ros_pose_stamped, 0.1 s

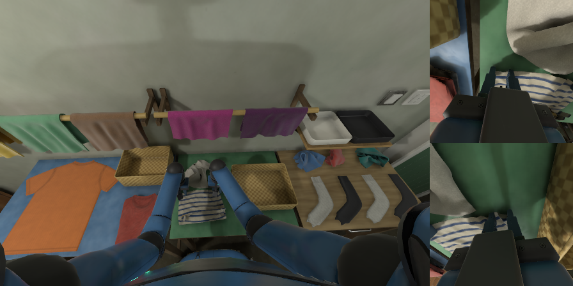R 471 -36 796, -9 0 -100, 0 -100 0, 26. L 466 158 794, -9 0 -100, -1 -100 0, 27. Base. Head -3 52. Camera 105 -4 1685, 62 -3 -78, -5 -100 0
right_pose: {position: {x: 0.4712, y: -0.0359, z: 0.7961}, orientation: {x: -0.999, y: -0.001, z: 0.045, w: 0.002}}
right_gripper: {position: 0.0261}
left_pose: {position: {x: 0.4664, y: 0.1577, z: 0.7938}, orientation: {x: -0.999, y: 0.003, z: 0.046, w: 0.001}}
left_gripper: {position: 0.0266}
base: {forward: 0.0000, left: 0.0000, turn_left: 0.000}
head: {pan: -0.053, tilt: 0.900}

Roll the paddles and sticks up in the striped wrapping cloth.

right_pose: {position: {x: 0.4713, y: -0.0351, z: 0.7952}, orientation: {x: -0.999, y: -0.001, z: 0.045, w: 0.002}}
right_gripper: {position: 0.0178}
left_pose: {position: {x: 0.4654, y: 0.1568, z: 0.7925}, orientation: {x: -0.999, y: 0.003, z: 0.046, w: 0.002}}
left_gripper: {position: 0.0184}
base: {forward: -0.0001, left: 0.0000, turn_left: 0.000}
